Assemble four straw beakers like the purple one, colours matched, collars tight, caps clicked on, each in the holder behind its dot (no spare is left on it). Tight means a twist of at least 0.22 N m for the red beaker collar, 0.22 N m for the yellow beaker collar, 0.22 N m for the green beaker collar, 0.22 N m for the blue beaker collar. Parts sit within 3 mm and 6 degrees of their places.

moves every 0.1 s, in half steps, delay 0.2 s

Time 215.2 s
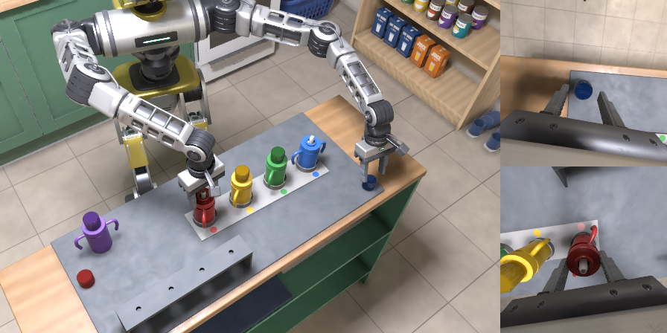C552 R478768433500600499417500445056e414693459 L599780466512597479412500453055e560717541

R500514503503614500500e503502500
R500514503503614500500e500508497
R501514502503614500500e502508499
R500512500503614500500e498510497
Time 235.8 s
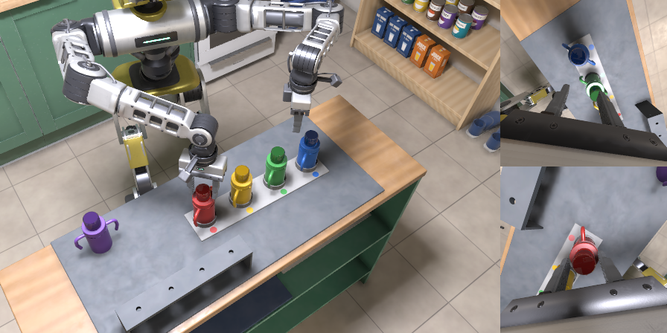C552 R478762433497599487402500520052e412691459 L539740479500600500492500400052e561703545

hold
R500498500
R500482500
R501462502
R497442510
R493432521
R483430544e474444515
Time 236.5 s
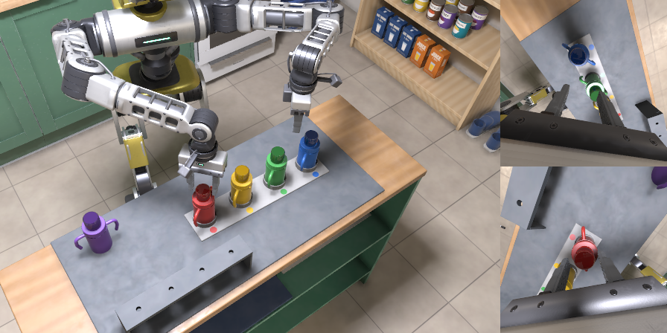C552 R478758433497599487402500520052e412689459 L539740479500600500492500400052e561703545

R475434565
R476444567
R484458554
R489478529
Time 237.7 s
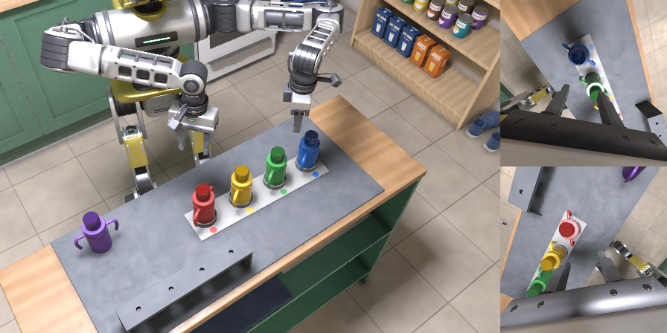C552 R472737450497599487402500520052e403674464 L539740479500600500492500400052e561703545

hold
hold
hold
hold
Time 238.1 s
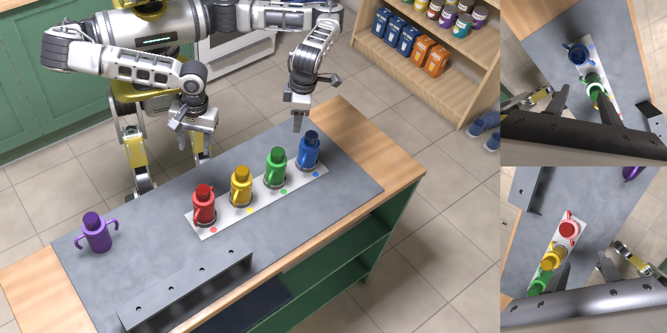C552 R472737450497599487402500520052e403674464 L539740479500600500492500400052e561703545

done
